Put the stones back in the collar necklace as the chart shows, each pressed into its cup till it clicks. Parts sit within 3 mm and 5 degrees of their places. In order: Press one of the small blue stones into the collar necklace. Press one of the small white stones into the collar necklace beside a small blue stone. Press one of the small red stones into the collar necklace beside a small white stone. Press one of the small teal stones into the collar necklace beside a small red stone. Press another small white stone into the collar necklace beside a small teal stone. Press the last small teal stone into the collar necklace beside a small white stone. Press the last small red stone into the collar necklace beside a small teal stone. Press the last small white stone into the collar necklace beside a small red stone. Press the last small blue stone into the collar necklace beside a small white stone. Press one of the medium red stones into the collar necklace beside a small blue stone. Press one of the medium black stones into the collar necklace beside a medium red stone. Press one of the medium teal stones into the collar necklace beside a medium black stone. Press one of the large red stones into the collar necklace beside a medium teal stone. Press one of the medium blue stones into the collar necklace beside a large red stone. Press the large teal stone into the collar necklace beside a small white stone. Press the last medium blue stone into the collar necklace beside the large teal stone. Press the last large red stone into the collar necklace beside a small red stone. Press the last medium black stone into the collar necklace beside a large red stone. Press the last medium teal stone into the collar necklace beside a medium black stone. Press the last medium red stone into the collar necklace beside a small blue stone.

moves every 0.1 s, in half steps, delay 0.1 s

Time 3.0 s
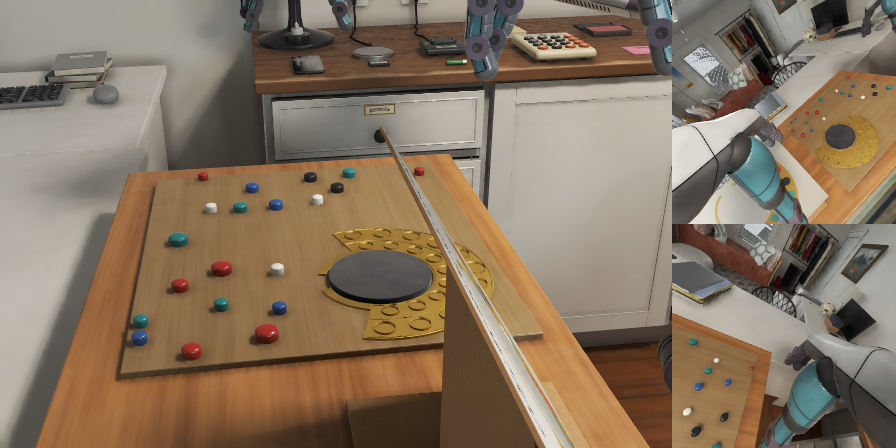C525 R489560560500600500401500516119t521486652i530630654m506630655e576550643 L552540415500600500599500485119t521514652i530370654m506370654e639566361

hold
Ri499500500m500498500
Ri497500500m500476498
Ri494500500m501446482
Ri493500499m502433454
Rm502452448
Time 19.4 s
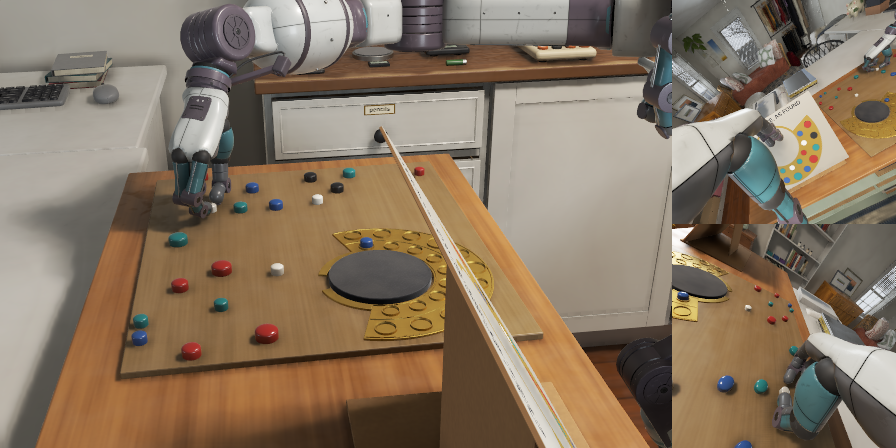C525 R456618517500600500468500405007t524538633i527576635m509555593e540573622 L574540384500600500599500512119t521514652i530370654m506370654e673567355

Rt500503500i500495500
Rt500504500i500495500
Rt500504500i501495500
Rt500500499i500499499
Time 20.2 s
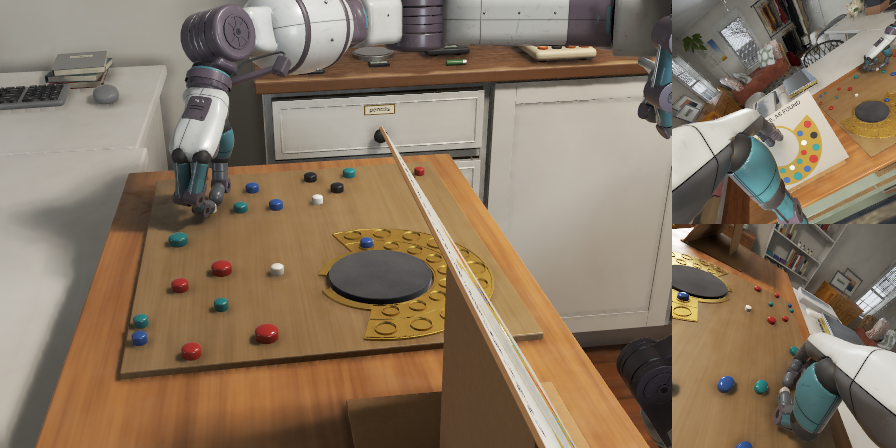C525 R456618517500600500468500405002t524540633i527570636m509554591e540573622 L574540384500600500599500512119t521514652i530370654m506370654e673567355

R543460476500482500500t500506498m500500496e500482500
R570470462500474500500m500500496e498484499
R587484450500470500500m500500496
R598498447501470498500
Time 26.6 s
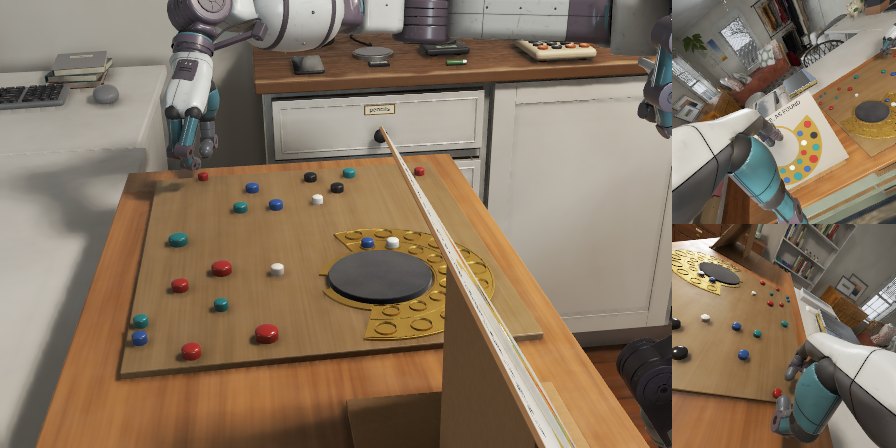C525 R449613549500600500477500403015t524533633i526583635m509555593e545572633 L574540383500600500599500512119t521514652i530370654m506370654e673567355

hold
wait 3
R502502501
hold
hold
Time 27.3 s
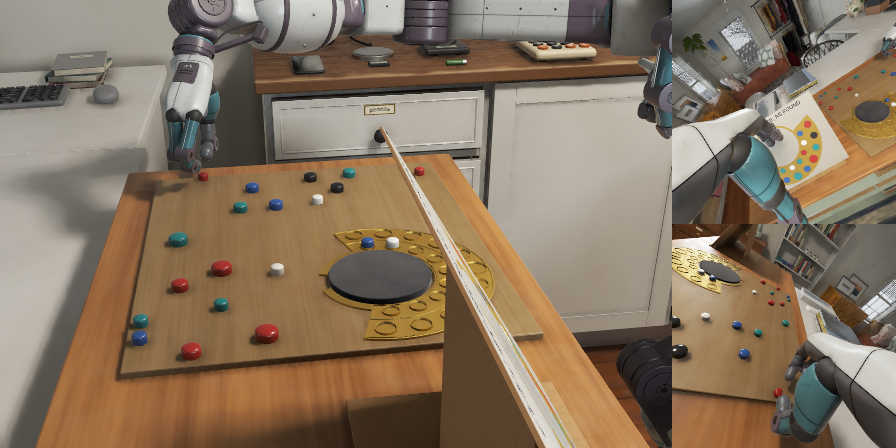C525 R449614549500600500477500403015t524533633i526583635m509555593e545573633 L574540383500600500599500512119t521514652i530370654m506370654e673567355

hold
R503512495t500503500i500497500
R506522491t500505500i501495500e501504502
R506526493
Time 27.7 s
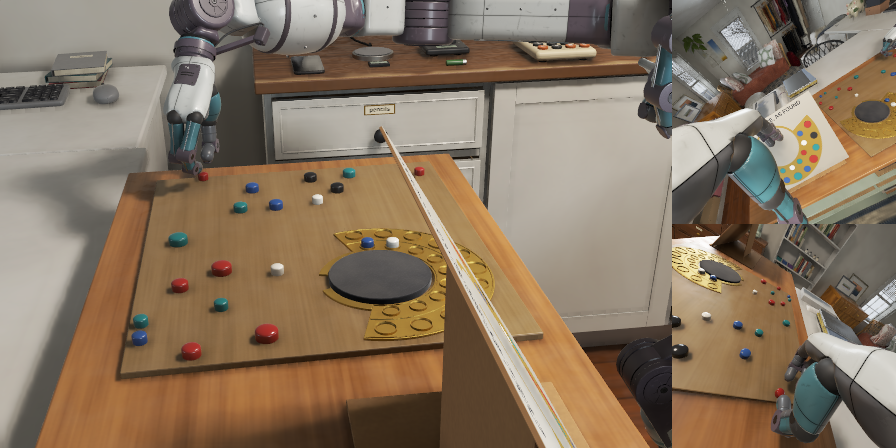C525 R450615548500600500477500403013t524534633i526581635m509555593e545573634 L574540383500600500599500512119t521514652i530370654m506370654e673567355

R501516498i501495500
Ri500495500
Rt500501500i500495500
Rt500502500i500495500
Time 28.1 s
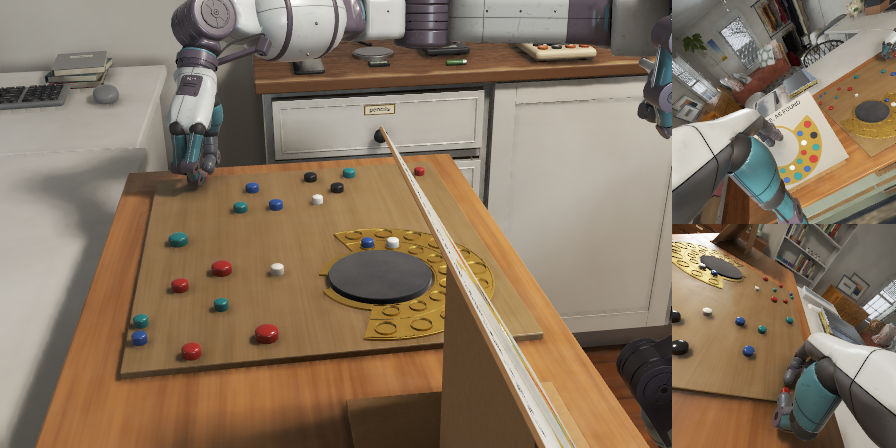C525 R450618548500600500477500403006t525538633i527575635m509555593e546574634 L574540384500600500599500512119t521514652i530370654m506370654e673567355

Rt500503500i501495500
Rt500504500i501495500
Rt500504500i501495500
Rt500501499i500499499
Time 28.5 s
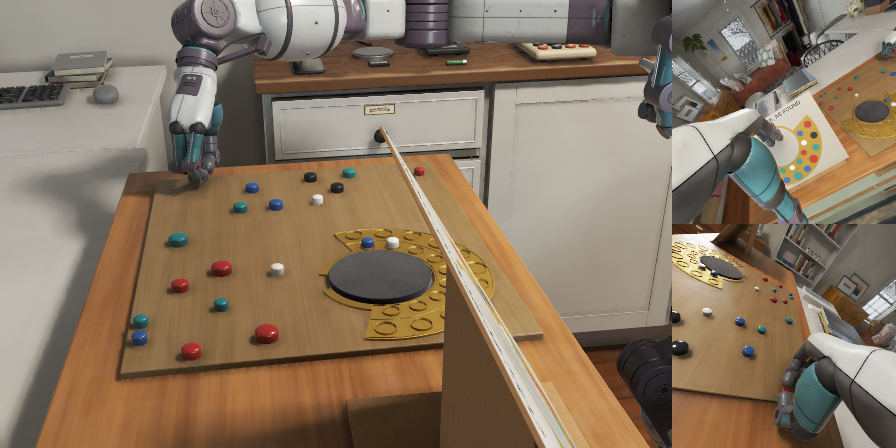C525 R450618548500600500477500403002t524540634i527570636m509555593e546574634 L574540384500600500599500512119t521514652i530370654m506370654e673567355

Rt500503498i500497498m500500497
R499494502t500505497i500496497m500499496
R502480499
R518468486500498500500t500506498i501494498m500500496
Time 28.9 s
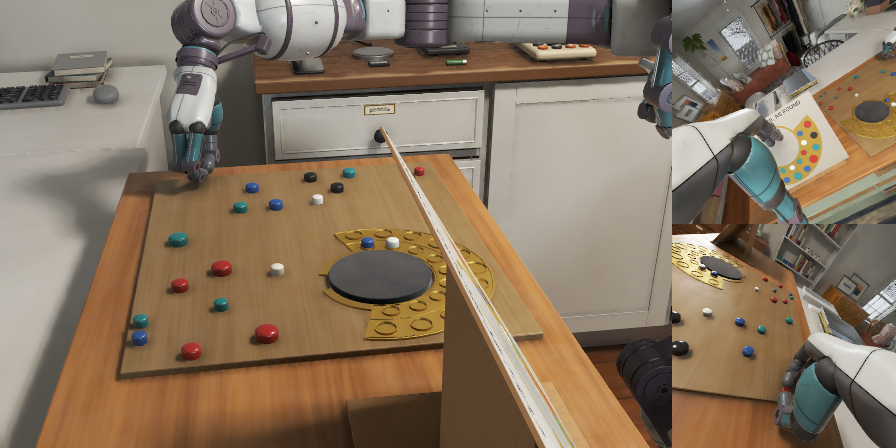C525 R450617548500600500477500403002t524540633i527570636m509554590e546574634 L574540384500600500599500512119t521514652i530370654m506370654e673567355

R538464466500496500500t501506498m500500496
R559474447500492500500i501494497m500500496e505484512
R575484435500492500500m500500496
R583496428500492500500
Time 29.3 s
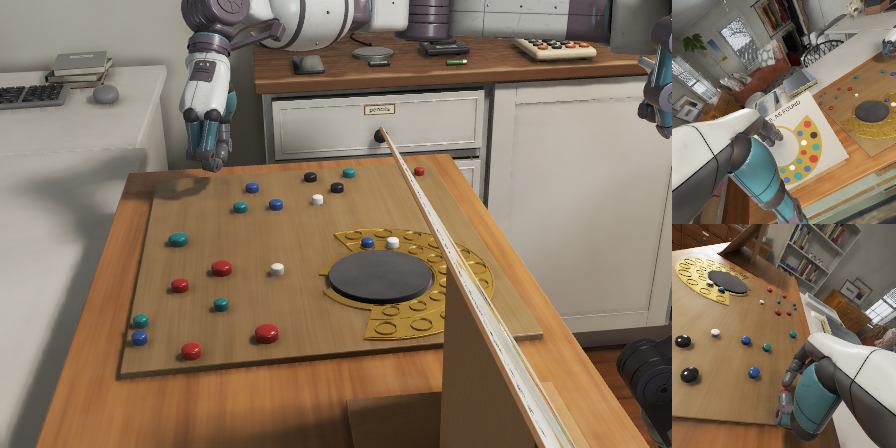C525 R458611541499600500480500402001t524540634i527570636m509554585e546571635 L574540384500600500599500512119t521514652i530370654m506370654e673567355

R583498427499492498500m500500496
R583502427499492498500
R582500424499492498500m500501497e496496493
R584500425500492500500e494494490
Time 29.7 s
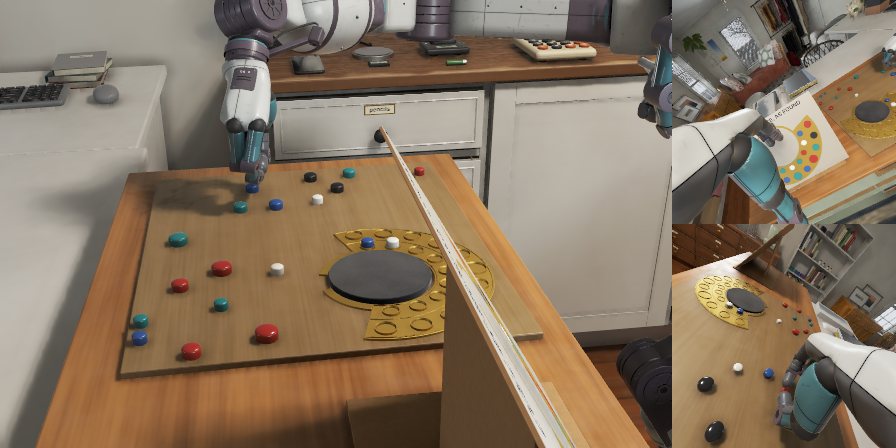C525 R475611526499600500485500401002t524540634i527570636m509554581e547572637 L574540384500600500599500512119t521514652i530370654m506370654e673567355

R584498425498490499500e493494488
R583502427498490499500e492500483
R581502428499492498500e489498479
R583500427501492498500e488496476
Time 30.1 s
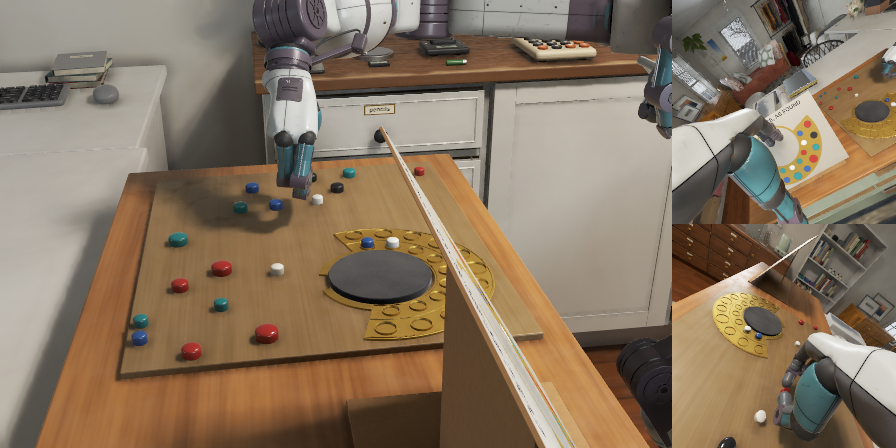C525 R491611511499600500491500400002t524540634i527570636m509555580e546570634 L574540383500600500599500512119t521514652i530370654m506370654e673567355

R583502427501492498500e486496474
R583500427500492500500e485496469
R583500427498492499500e484496465
R583500427498492499500e483496461
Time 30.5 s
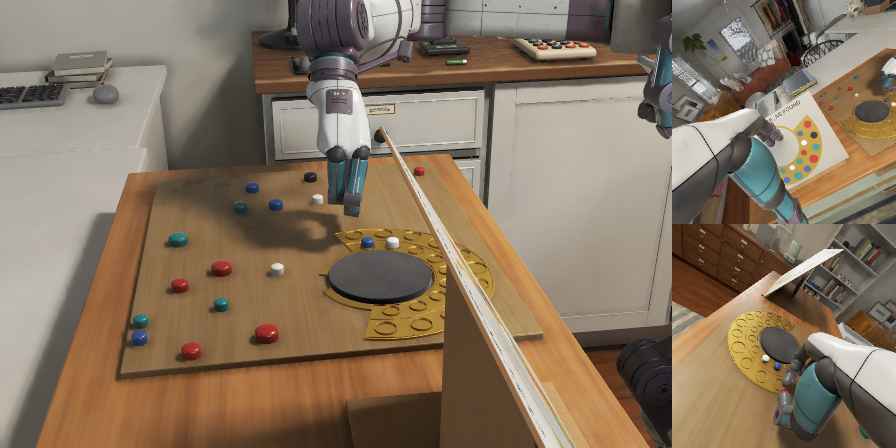C525 R508611496499600501496501400002t524540634i527570636m509555579e543569629 L574540383500600500599500512119t521514652i530370654m506370654e673566355

R581500428498492499500e482494456
R570502438500492500500
R557504449501494498500
R534510472
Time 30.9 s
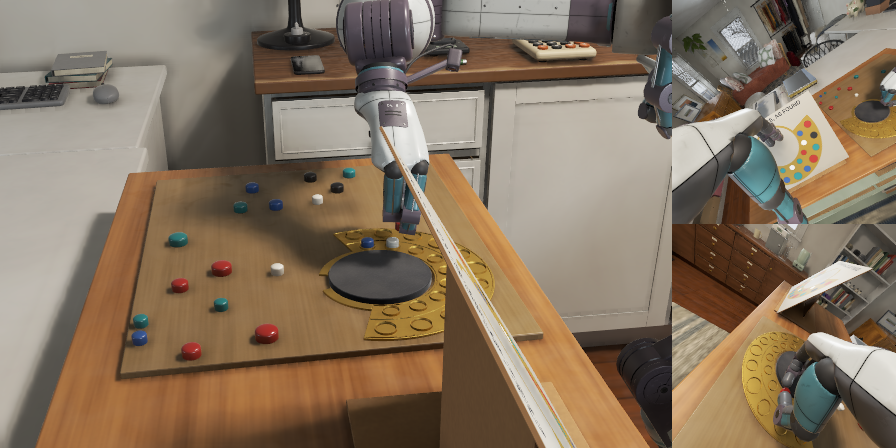C525 R523611483499600500502500400002t524540634i527570636m509555579e539568620 L574540383500600500599500512119t521514652i530370654m506370654e673566355

R516518488498498499500
R502518499
R500512500
hold
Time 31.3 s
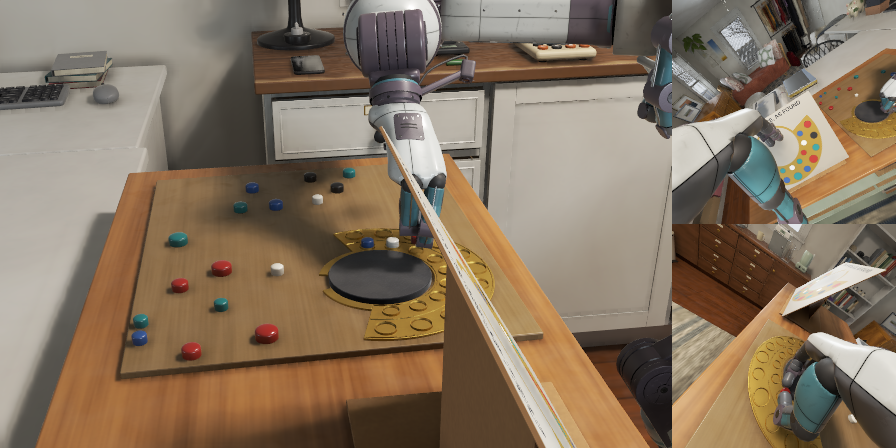C525 R527614480499600500503500400002t524540634i527570636m509555579e538570617 L574540384500600500599500512119t521514652i530370654m506370654e673567355

hold
hold
hold
R498506499t501508497i501493496
R498510499t501513494i502489493m500500501
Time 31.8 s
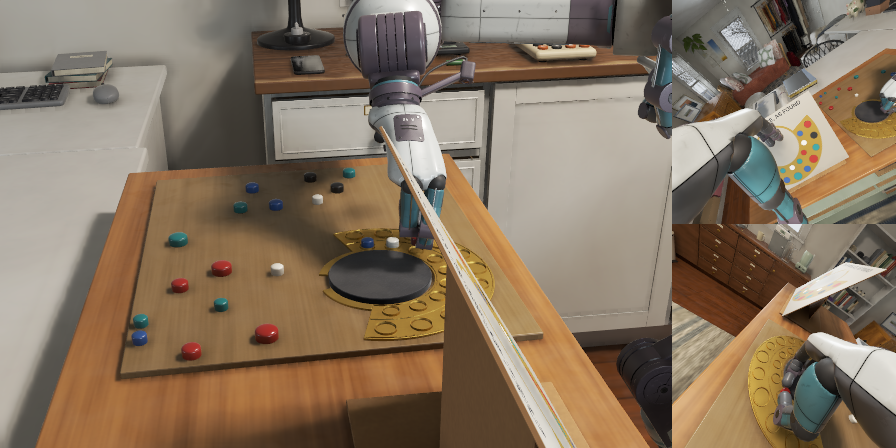C525 R527614480499600500503500400002t524540634i527570636m509555579e538570617 L574540383500600500599500512119t521514652i530370654m506370654e673567355

R498514499t502517492i503485491
R500514500m500501500
R500518500t503518492i503484491
R500524500m500500499e500506500
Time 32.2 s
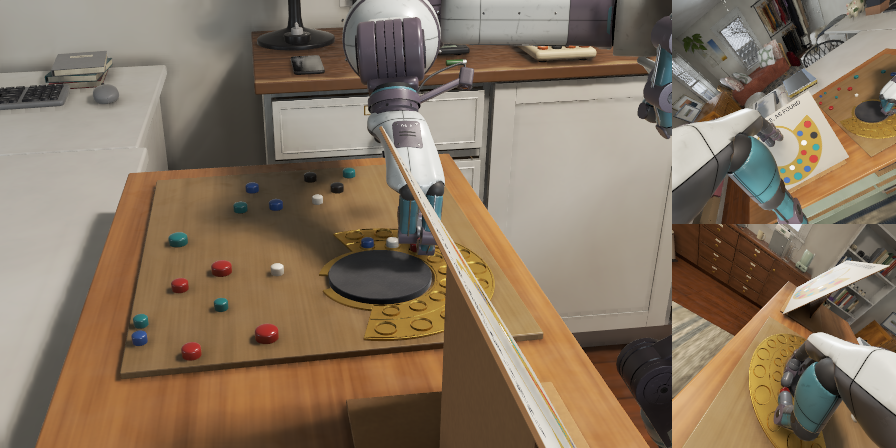C525 R526616480499600500503500400001t524541634i530569636m509555580e538571617 L574540383500600500599500512119t521514652i530370654m506370654e673567355

R500528500t503517492m500500499
R498528499
R498518499
R498506501
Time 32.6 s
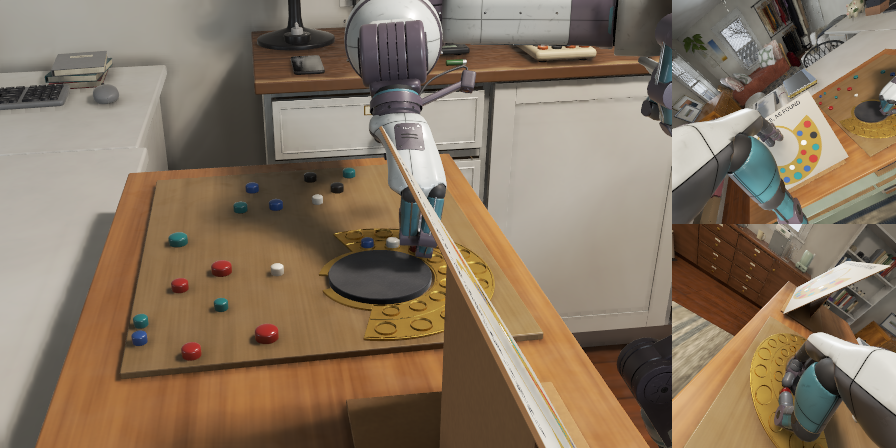C525 R527617480499600499503499400002t523540633i527570636m509556579e538571617 L575540384499600500599501512119t521514652i530370654m506370654e673567355

R498504501
hold
hold
R498502499t502513494i502488493
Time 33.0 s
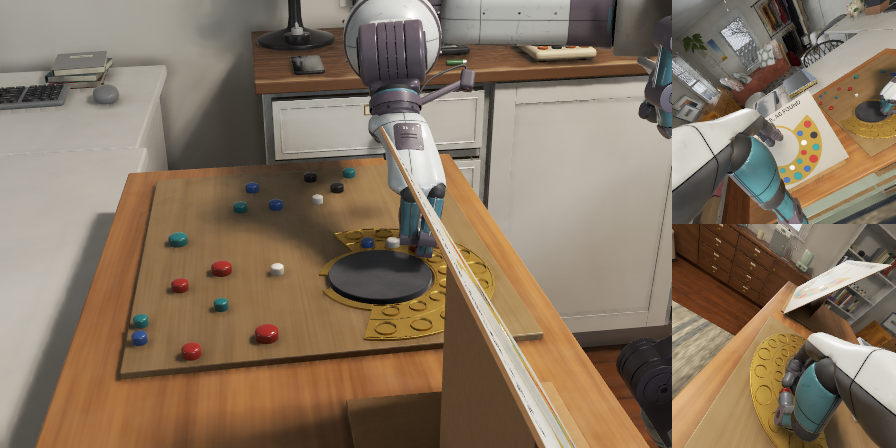C525 R527617480499600500503500400002t523540634i527570636m509556579e538571617 L575540383500600500599500512119t521514652i530370654m506370654e673567355

R498498499t501504498i501496498
R498486499t500499500i500501500
R494472498
R480462491t500498500
R458466479t500497500i499506500m500499505e491480471
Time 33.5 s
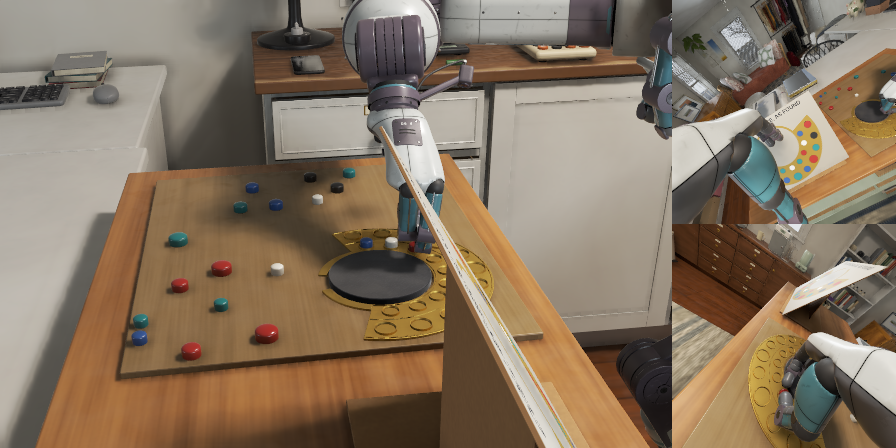C525 R526614480500600500503500400003t523540634i527570636m509556579e538570617 L574540384500600500599500512119t521514652i530370654m506370654e673567355

R431476463t501494499i499509499m500498509e486484451
R413488455t501492500i499511499m500498509e483494438
R405498451t501494500i499508499m500500507e482504427
R405500453t500498500m500500505e485504430
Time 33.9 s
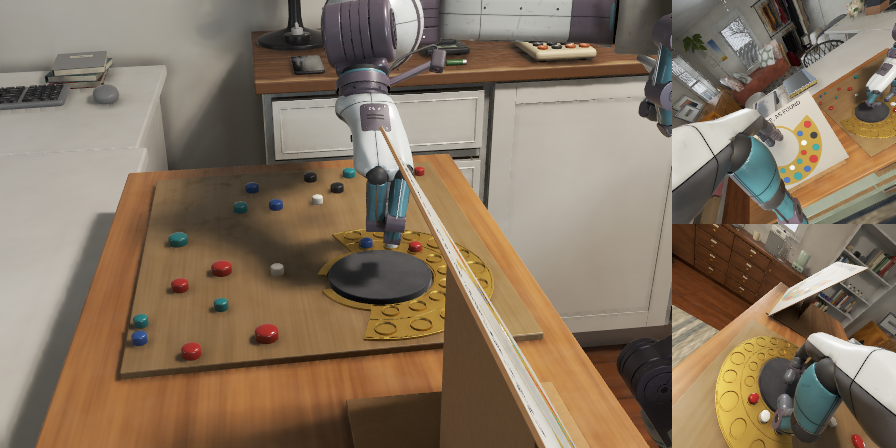C525 R514609473500600500503500400012t524534633i526579635m509554587e536568608 L574540384500600500599500512119t521514652i530370654m506370654e673566355

R405498453t500501500e487502424
R405500453t500502500m500500502e488502418
R405500451e491502415
R403500450e493498407
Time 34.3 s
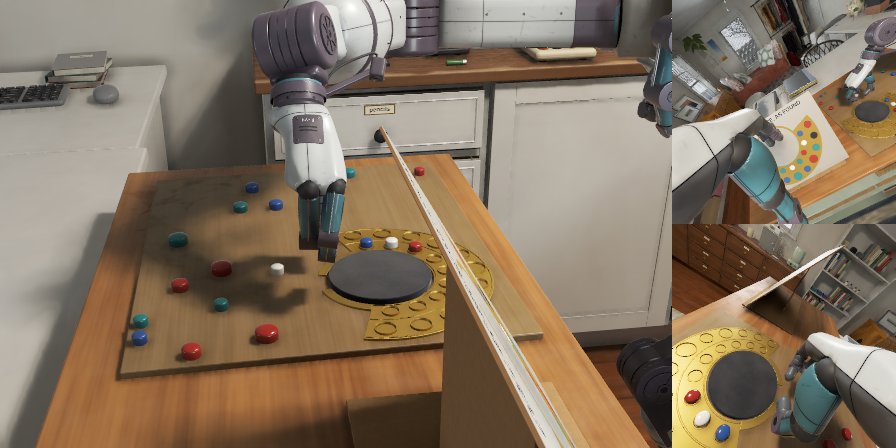C525 R495609464501600500503500400015t524533633i526583635m509554592e533568593 L574540384500600500599500512119t521514652i530370654m506370654e673566355

R403500450m500500501e497496400
R407500453e502496397
R420504459e506496404
R436508467
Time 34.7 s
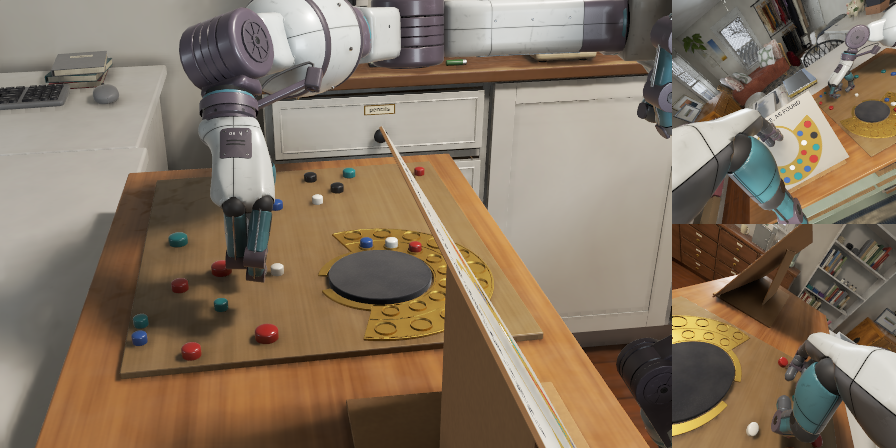C525 R476609454501600500503500400015t524533633i526583635m509554593e533568573 L574540384500600500599500512119t521514652i530370654m506370654e673566355

R461516482
R482520491
R494518500
R500510500
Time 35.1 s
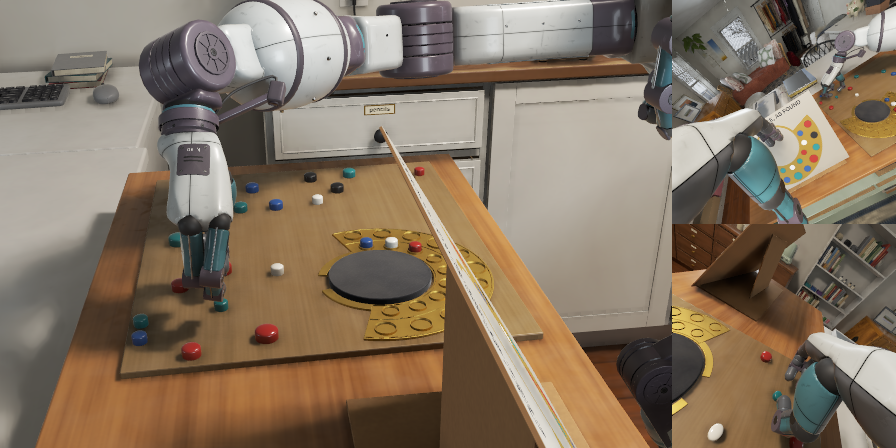C525 R467612450501600500503500400015t524534633i526583635m509554593e534569561 L574540383500600500599500512119t521514652i530370654m506370654e673566355

R500506500
hold
hold
hold
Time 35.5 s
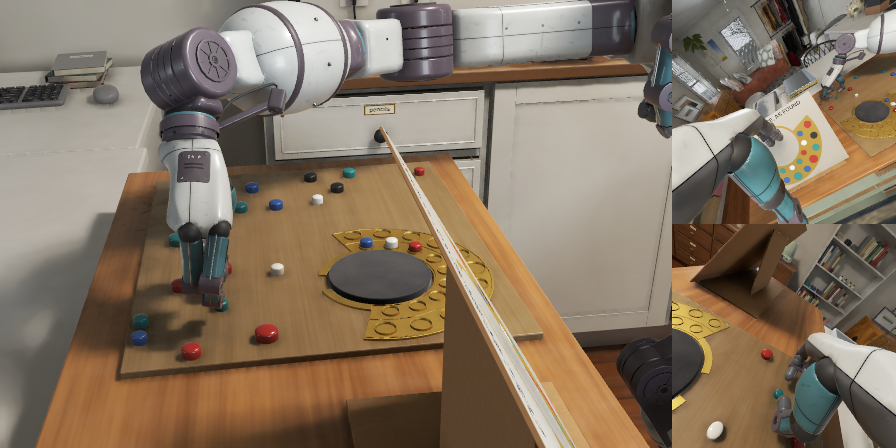C525 R467613450500600500503500400015t524534633i526583635m509554593e534570561 L574540384500600500599500512119t521514652i530370654m506370654e673566355

hold
hold
R504512499t500501500i500499500
R507522498t500504500i500495500
R505526497
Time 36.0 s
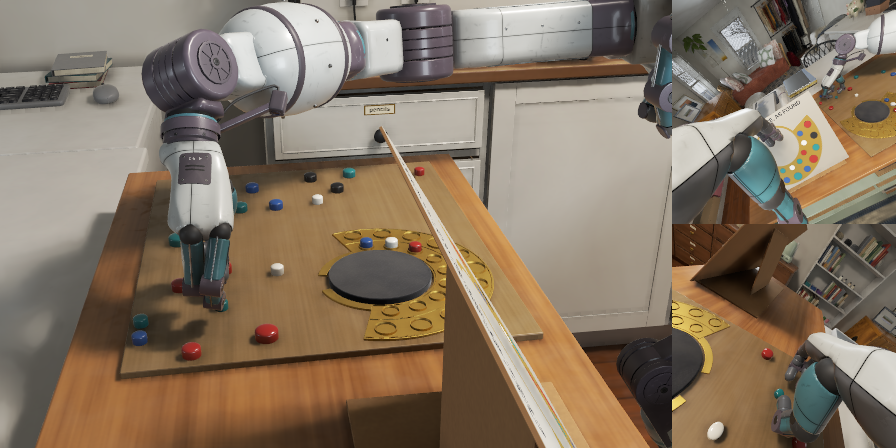C525 R468615450500600500503500400014t524534633i526583635m509554593e534570561 L574540383500600500599500512119t521514652i530370654m506370654e673566355

R501518498t500504500i500495500
Ri500495500
Ri500495500
Rt500502500i500495500
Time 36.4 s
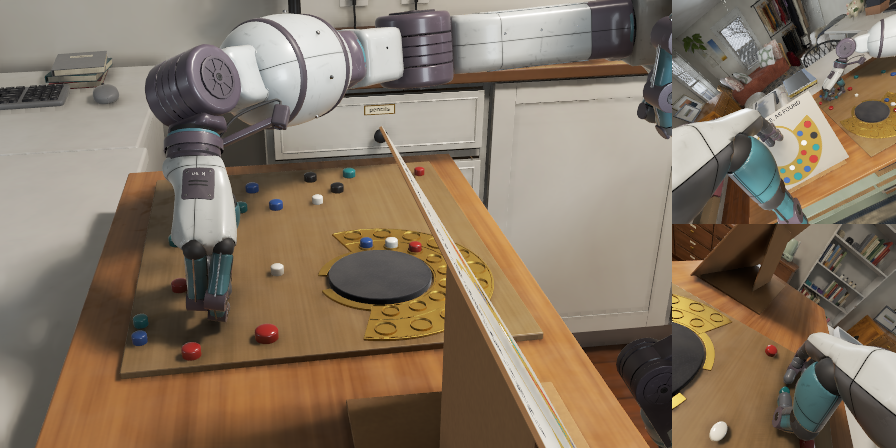C525 R468618449500600500503500400006t524538633i526576635m509554593e534573561 L574540383500600500599500512119t521514652i530370654m506370654e673567355

Rt500503500i501495500
Rt500504500i501495500
Rt500504500i501495500
Rt500500499i500499500
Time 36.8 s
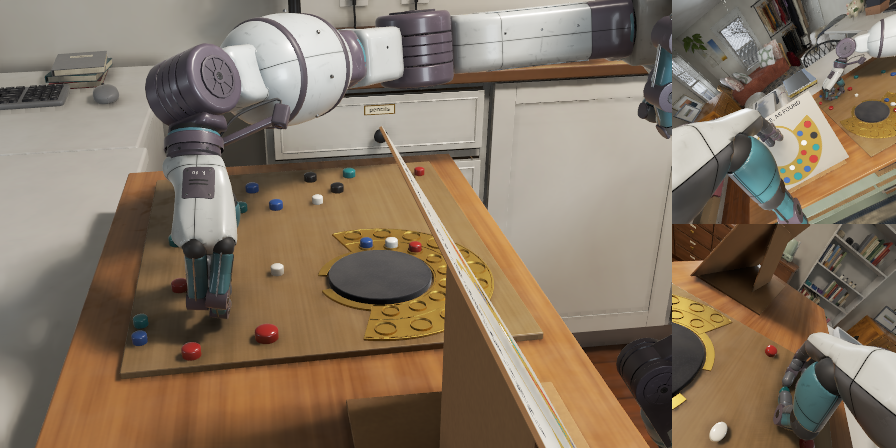C525 R468618449500600500503500400001t524541634i527571636m509554593e534572561 L574540384500600500599500512119t521514652i530370654m506370654e673567355

R500500500t500502498i500498498m500500499
R500492500t501504497i501496497m500500496
R504480501t501505498
R523468508t501506498i501495498m500500496
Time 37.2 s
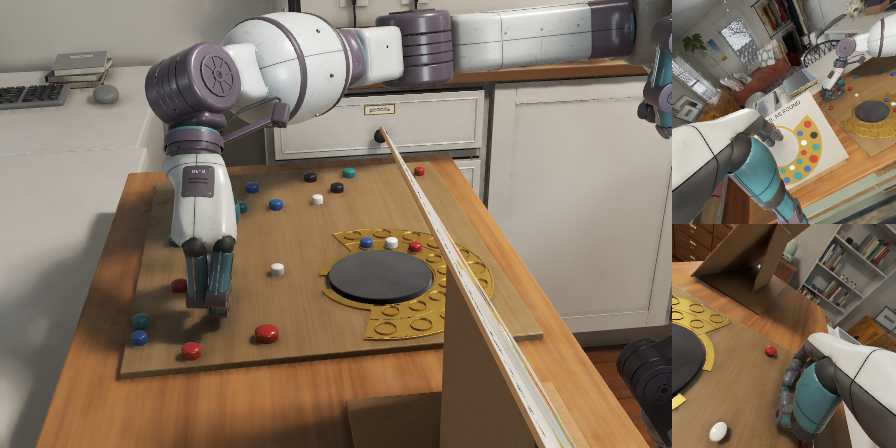C525 R468617449500600500503500400001t524541633i527571635m509554590e534572561 L574540383500600500599500512119t521514652i530370654m506370654e673567355

R547466518m500500496e493480558
R572476531m500500496e492486587
R591488538m500500496e495490600
R601498541
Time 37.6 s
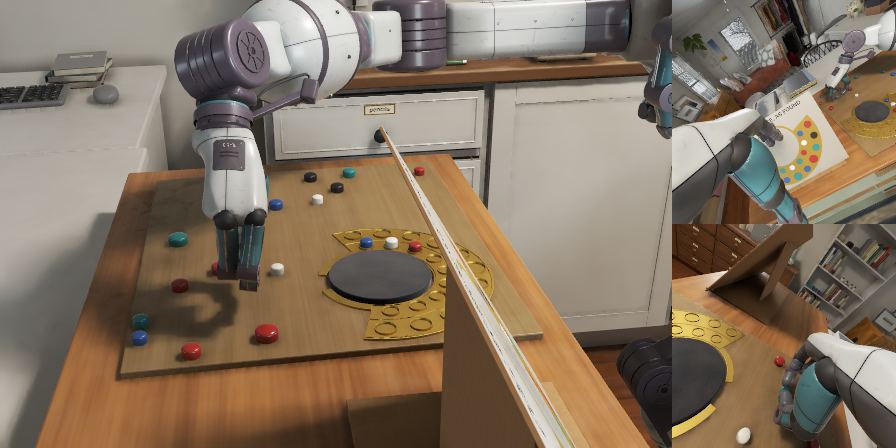C525 R478611453499600500503500400001t524541633i527571636m509554586e533569571 L574540383500600500599500512119t521514652i530370654m506370654e673567355

R602498539t500505498i501494497m500500496
R603500539
R603502539m500500496e508496579
R603502541e510492573
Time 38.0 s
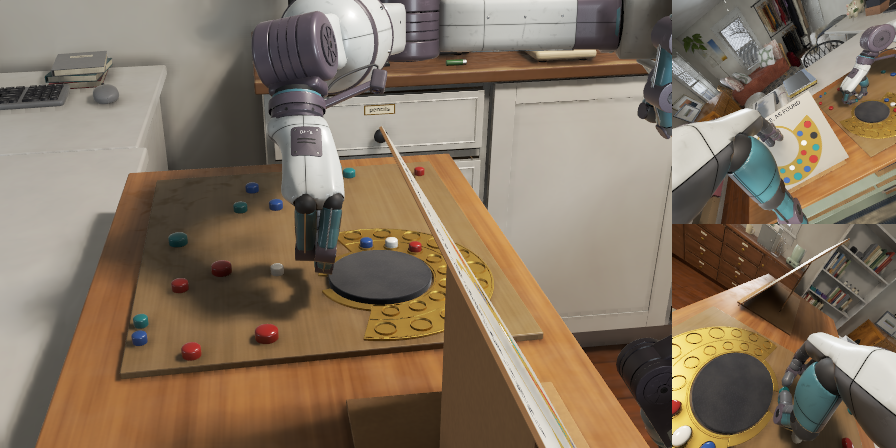C525 R499611461499600500503500400001t524541633i527571636m509554581e533569590 L574540383500600500599500512119t521514652i530370654m506370654e673567355

R603500539m500501498e512492567
R603502539e512496559
R600502538e512496557
R586504535e511496544
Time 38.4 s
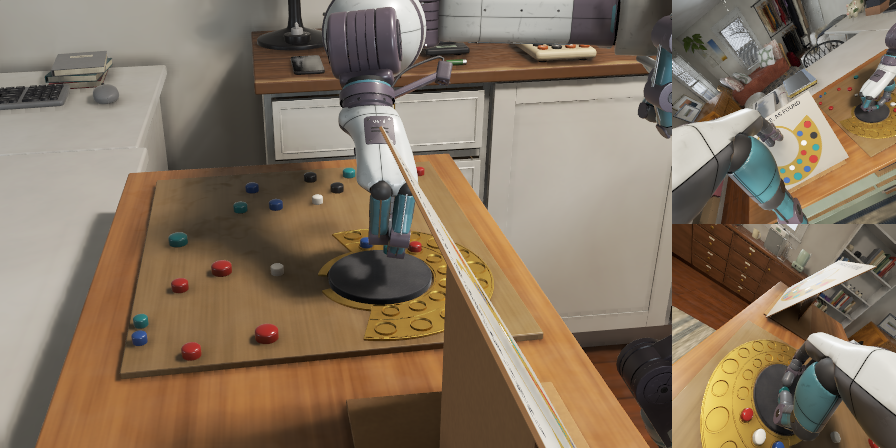C525 R519611469498600499503500400001t524541633i527571636m509555579e535567604 L574540384500600500599500512119t521514652i530370654m506370654e673567355

R569504528e509498535
R542510515
R519520507
R504518499
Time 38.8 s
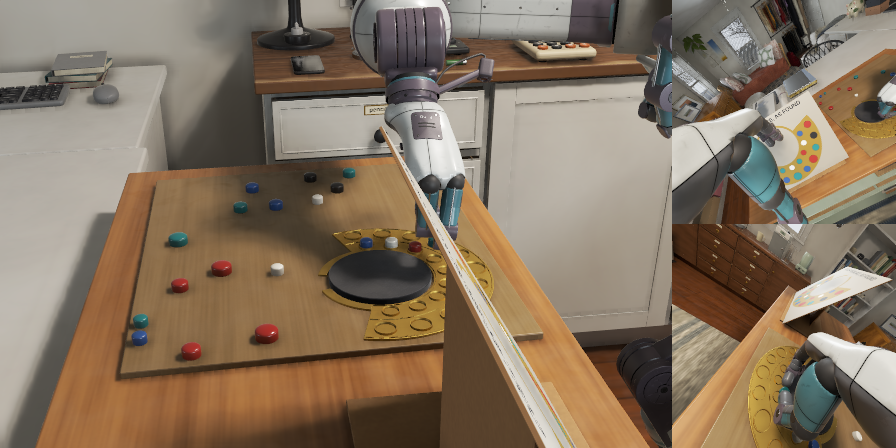C525 R531612474499600499503499400001t524541633i527571636m509555579e537567612 L574540384500600500599500512119t521514652i530370654m506370654e673567355

R500512500501500498500
hold
R500502500
hold
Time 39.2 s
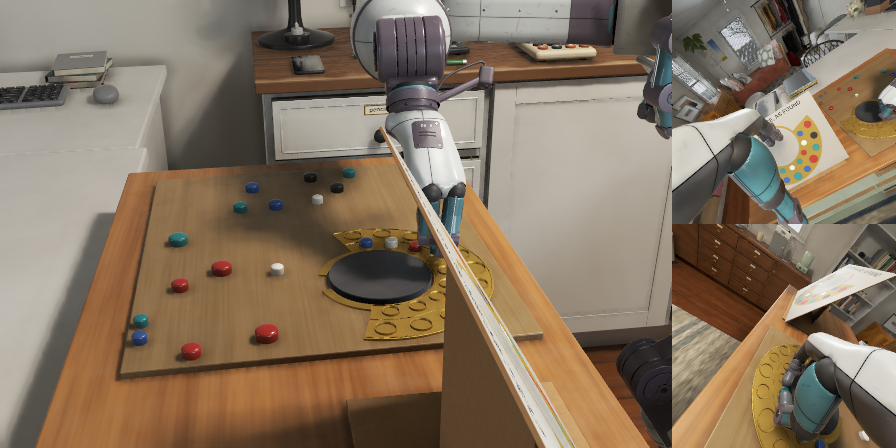C525 R532614474500600500503500400001t524541633i527571636m509555579e537568612 L574540383500600500599500512119t521514652i530370654m506370654e673567355

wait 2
R498504499t501509496i501491495m500500501
R496508499t501514494i502486492
R496512499t502516493i503485491
R496512499i503484491m500501500
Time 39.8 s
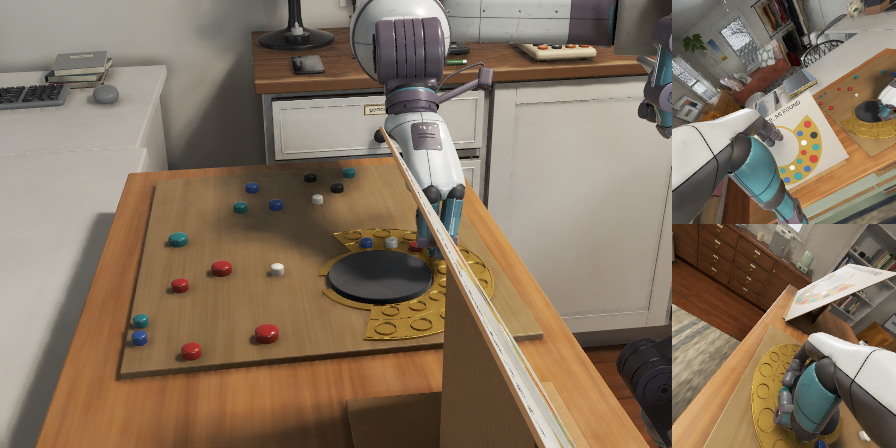C525 R531615474500600500503500400001t524541634i527571636m509555579e537569612 L574540384500600500599500512119t521514652i530370654m506370654e673567355

R498518499t502517492m500501499
R500524500
R502530501
Ri496487492
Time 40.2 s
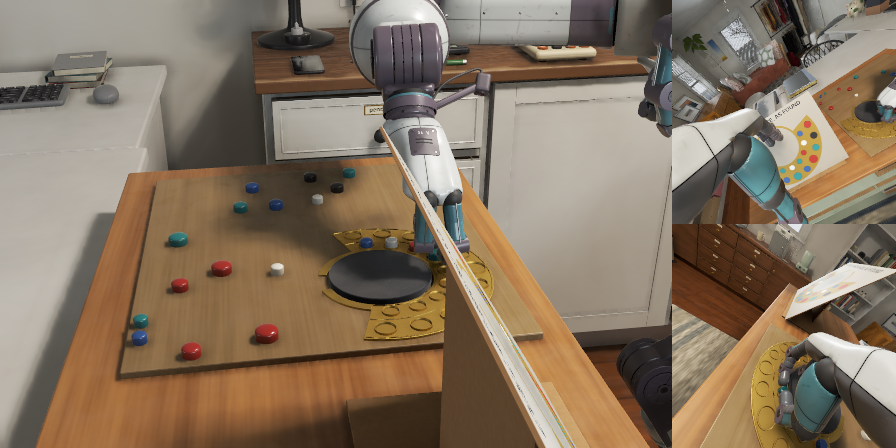C525 R531617474499600499503499400000t523542633i534568635m509556579e537570612 L575540384500600500599500512119t521514652i530370654m506370654e673567355

R501516498
R501504498
R502502499e499492496
hold
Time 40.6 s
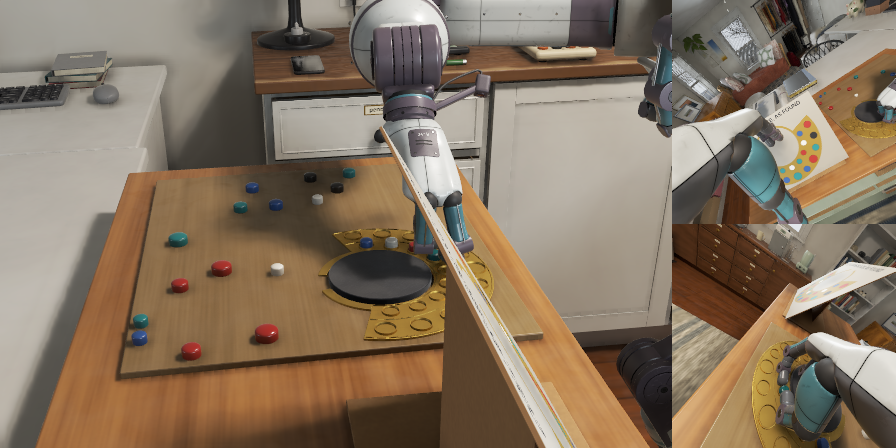C525 R530617474500600500503500400000t522542632i536567635m509556579e537571612 L574540384500600500599500512119t521514652i530370654m506370654e673567355

hold
R503502497t503512495i494489493
R503498497t501504499i496494497
R501486498t501500500i501500500
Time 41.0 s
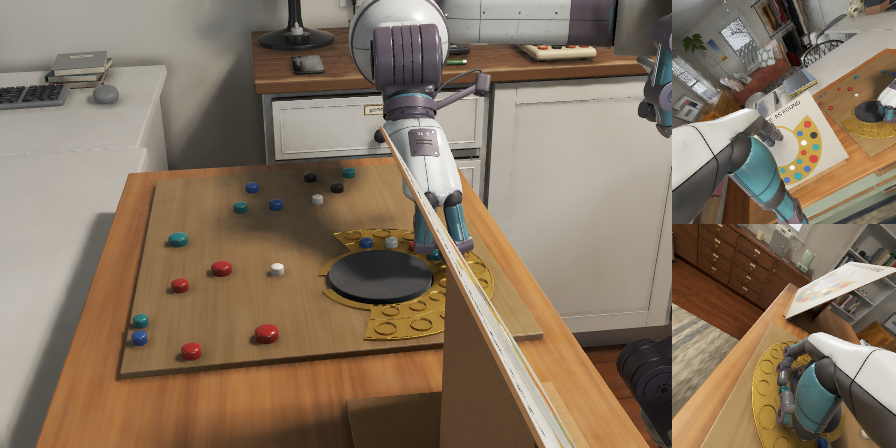C525 R531617474500600500503500400000t521543633i535568636m509556579e537570612 L574540384500600500599500512119t521514652i530370654m506370654e673567355

R495472503t502499500i503500499
R482462520t501498499
R468464543t501496500i500507500m500499504
R449476567t502494500i497510500m500498508e517492552
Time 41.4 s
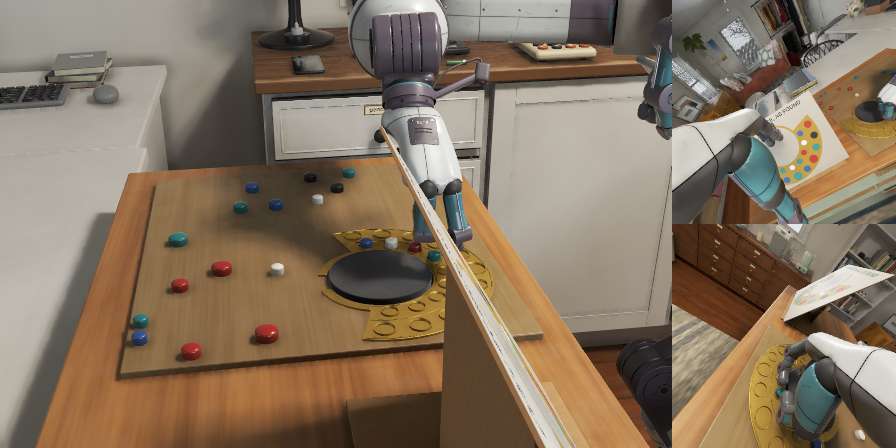C525 R530612475500600500503500400000t522542633i536568635m509556579e537568613 L574540383500600500599500512119t521514652i530370654m506370654e673566355

R437488585t502491502i494512500m500498509e523500564
R428496593t501492500i493510500m500500509e526508567
R428500595t501496500i494506500m500500506e527512563
R428500593t501500500e525510554
